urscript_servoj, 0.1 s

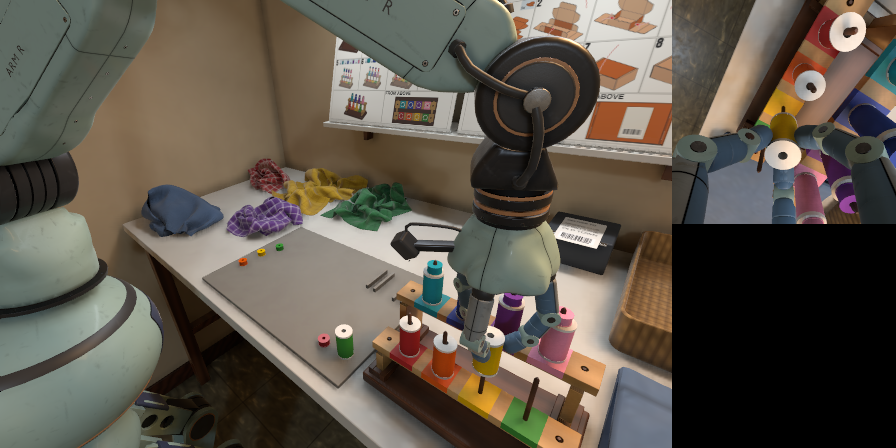R joints 62 43 76 8 56 -67, 273 -539 941, 1 -2 -100, 100 1 1, 22, tips 0 -19 146, 16 9 146, -17 10 146. Torso joints 274. Base. Camera -17 -615 1228, 62 64 -46, 69 -72 -8
servoj([1.0827, 0.7539, 1.3222, 0.1461, 0.9836, -1.1669])
rq_move(215)
set_thumb([0.000, -0.019, 0.146])
set_index([0.016, 0.009, 0.146])
set_middle([-0.017, 0.010, 0.146])
set_torso([0.274])
set_base([0.000, 0.000, 0.0000])

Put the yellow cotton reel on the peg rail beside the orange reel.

servoj([1.0781, 0.7848, 1.3351, 0.1504, 0.9385, -1.1699])
rq_move(241)
set_thumb([0.000, -0.013, 0.143])
set_index([0.006, 0.004, 0.141])
set_middle([-0.008, 0.005, 0.141])
